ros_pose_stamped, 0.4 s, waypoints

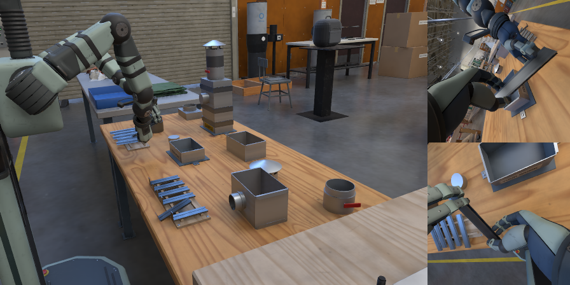R 402 71 109, -21 93 -31, 34 -22 -91, 18, tips 13 24 105, 20 55 105, 5 55 105, -9 33 56. L 483 109 137, 27 -28 -92, -20 92 -33, 20, tips 13 -23 104, 19 -56 105, 5 -56 105, -9 -35 47. Base. Camera 134 -1212 521, 40 85 -34, 90 -44 -4
right_pose: {position: {x: 0.4016, y: 0.0709, z: 0.1094}, orientation: {x: -0.782, y: -0.204, z: -0.020, w: 0.589}}
right_gripper: {position: 0.0181}
right_thumb: {thumb_x: 0.0126, thumb_y: 0.0240, thumb_z: 0.1046}
right_index: {index_x: 0.0197, index_y: 0.0545, index_z: 0.1055}
right_middle: {middle_x: 0.0051, middle_y: 0.0549, middle_z: 0.1053}
right_ring: {ring_x: -0.0087, ring_y: 0.0334, ring_z: 0.0556}
left_pose: {position: {x: 0.4829, y: 0.1091, z: 0.1366}, orientation: {x: -0.120, y: 0.973, z: -0.156, w: 0.118}}
left_gripper: {position: 0.0202}
left_thumb: {thumb_x: 0.0128, thumb_y: -0.0233, thumb_z: 0.1043}
left_index: {index_x: 0.0195, index_y: -0.0560, index_z: 0.1051}
left_middle: {middle_x: 0.0054, middle_y: -0.0561, middle_z: 0.1046}
left_ring: {ring_x: -0.0088, ring_y: -0.0353, ring_z: 0.0470}
base: {forward: 0.0000, left: 0.0000, turn_left: 0.000}

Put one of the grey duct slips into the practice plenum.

right_pose: {position: {x: 0.4001, y: 0.0766, z: 0.1078}, orientation: {x: -0.782, y: -0.203, z: -0.021, w: 0.589}}
right_gripper: {position: 0.0060}
right_thumb: {thumb_x: 0.0127, thumb_y: 0.0305, thumb_z: 0.1046}
right_index: {index_x: 0.0197, index_y: 0.0469, index_z: 0.1055}
right_middle: {middle_x: 0.0051, middle_y: 0.0483, middle_z: 0.1053}
right_ring: {ring_x: -0.0087, ring_y: 0.0334, ring_z: 0.0555}
left_pose: {position: {x: 0.4830, y: 0.1090, z: 0.1367}, orientation: {x: -0.120, y: 0.973, z: -0.156, w: 0.117}}
left_gripper: {position: 0.0055}
left_thumb: {thumb_x: 0.0146, thumb_y: -0.0431, thumb_z: 0.0980}
left_index: {index_x: 0.0190, index_y: -0.0463, index_z: 0.1023}
left_middle: {middle_x: 0.0052, middle_y: -0.0469, middle_z: 0.1014}
left_ring: {ring_x: -0.0088, ring_y: -0.0353, ring_z: 0.0469}
base: {forward: 0.0000, left: 0.0002, turn_left: 0.000}
